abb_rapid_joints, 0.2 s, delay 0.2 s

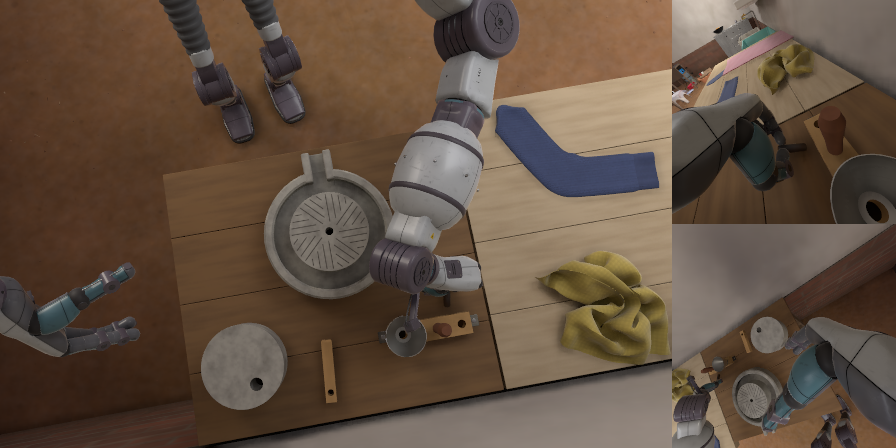R joints 62 55 -10 112 83 -97 106, 670 -301 1100, 1 87 -49, 47 -44 -76, 119, tips 21 -14 152, 30 130 154, 6 130 154. L joints 81 28 -63 81 22 -105 120, 846 215 785, 14 -4 -99, -20 -98 1, 1, tips 24 -41 133, 27 -71 135, 9 -55 81. Torso joints 446. Camera 784 -5 1881, -13 5 -99, 38 93 0
T_ROB_R: MoveAbsJ [61.8,54.5,-10.3,111.9,83.4,-97.5,106.3], vmax, fine, tool0;
T_ROB_R: g_MoveTo 119.0;
T_ROB_R: Set_thumb [21.4,-13.6,151.9];
T_ROB_R: Set_index [29.9,129.7,153.6];
T_ROB_R: Set_middle [5.8,130.3,154.5];
T_ROB_L: MoveAbsJ [80.9,27.6,-63.2,80.5,22.4,-105.1,120.2], vmax, fine, tool0;
T_ROB_L: g_MoveTo 1.1;
T_ROB_L: Set_thumb [24.3,-41.4,133.0];
T_ROB_L: Set_index [27.3,-70.7,135.3];
T_ROB_L: Set_middle [8.5,-55.1,80.6];
Set_torso [445.7];

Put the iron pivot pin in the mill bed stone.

T_ROB_R: Set_thumb [21.2,-13.5,151.9];
T_ROB_R: Set_index [30.0,129.5,153.6];
T_ROB_R: Set_middle [5.7,130.2,154.5];
T_ROB_L: MoveAbsJ [81.1,27.6,-63.1,80.8,22.5,-105.5,120.1], vmax, fine, tool0;
T_ROB_L: g_MoveTo 0.4;
T_ROB_L: Set_thumb [24.3,-43.4,132.0];
T_ROB_L: Set_index [27.3,-68.7,134.3];
T_ROB_L: Set_middle [8.5,-55.1,83.6];
